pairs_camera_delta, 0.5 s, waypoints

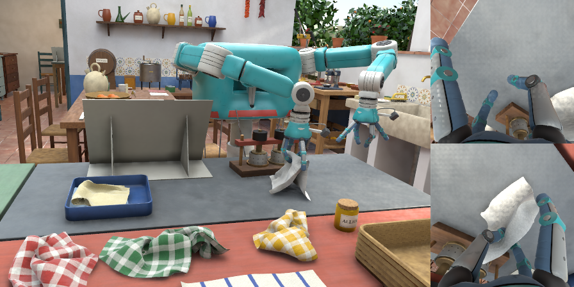R 256 52 1180, -4 96 27, -99 -1 -13, 0, tips 0 3 121, 75 0 122, 0 15 122, -84 0 118. L 518 -3 1297, -3 96 27, 24 27 -93, 28, tips 0 21 123, 96 0 108, 0 -20 123, -96 0 108. Base. Camera 452, 4 -96 -26

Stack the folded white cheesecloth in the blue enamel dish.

R: position x=-22 y=-49 z=-25 rotation rx=+0.2 ry=-3.6 rz=-1.0 grip=+1 thumb thumb_x=+0 thumb_y=+26 thumb_z=-25 index index_x=+0 index_y=+0 index_z=+0 middle middle_x=+0 middle_y=-38 middle_z=-32 ring ring_x=-1 ring_y=+0 ring_z=-1 | L: position x=+0 y=+0 z=+0 grip=-1 thumb thumb_x=+0 thumb_y=+0 thumb_z=+0 index index_x=+0 index_y=+0 index_z=+0 middle middle_x=+0 middle_y=+0 middle_z=+0 ring ring_x=+1 ring_y=+0 ring_z=+0
